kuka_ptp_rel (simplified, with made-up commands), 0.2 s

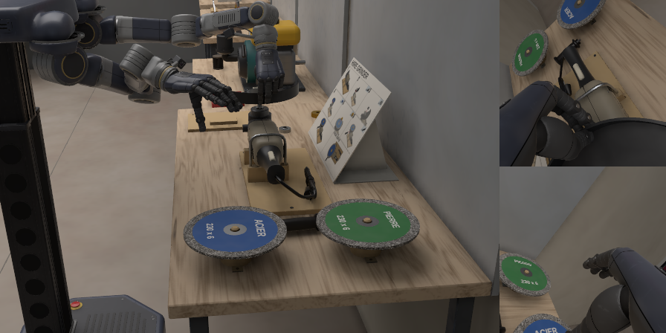R joints -45 66 77 133 -28 -64 -49, 458 -383 297, 46 -32 -82, 68 -47 57, 96, tips 15 -12 123, 21 106 124, 4 106 125, -13 107 122, -28 104 102. L joints -2 89 -66 37 89 -86 -51, 597 -45 230, 1 20 -98, -2 98 20, 0, tips 15 -42 124, 24 -51 126, 6 -51 124, -10 -42 56, -22 -42 51. Torso joints 618. Base. Camera 417 -1705 738, 7 92 -39, 100 -9 -2

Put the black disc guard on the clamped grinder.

R: PTP_REL {A1 0.12, A2 -0.02, A3 0.05, A4 -0.02, A5 0.13, A6 -0.06, A7 -0.05}
L: PTP_REL {A1 -1.90, A2 -1.27, A3 -0.10, A4 -2.71, A5 -0.70, A6 1.21, A7 -1.22}
